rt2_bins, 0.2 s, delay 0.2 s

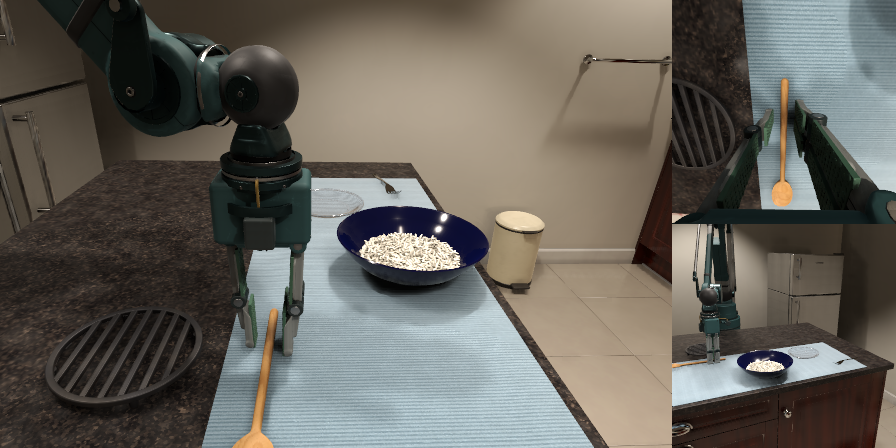R 396 -700 28, 0 0 -100, 70 -71 0, 36. Camera 96 -1080 394, 68 61 -41, 67 -74 2

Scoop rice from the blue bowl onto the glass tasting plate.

0 128 128 128 128 128 128 255
